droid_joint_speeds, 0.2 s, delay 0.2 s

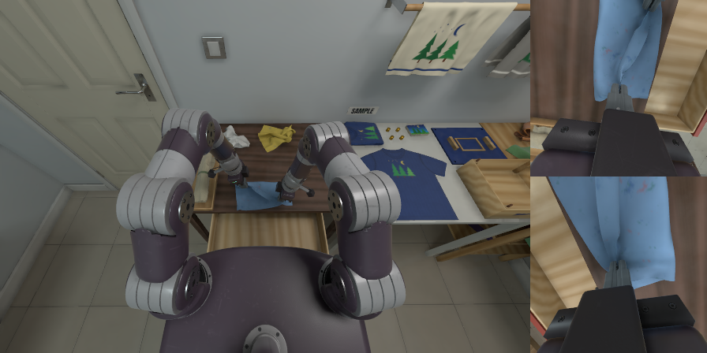R joints -11 46 43 79 54 14 -124, 429 -70 798, 3 21 -98, 99 -13 0, 2. L joints -7 39 38 80 31 24 -111, 461 91 862, 1 -21 -98, -100 0 -1, 2. Torso joints 769. Base. Head 0 57. Camera 13 0 1631, 54 0 -84, 0 -100 0

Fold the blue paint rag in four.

[0.05, -0.03, -0.30, 0.20, -0.39, 0.12, 0.26, 1.00, 0.02, 0.00, -0.03, 0.00, -0.03, 0.03, 0.04, 1.00, 0.000, 0.000, 0.000, 0.00, 0.00, 0.00]
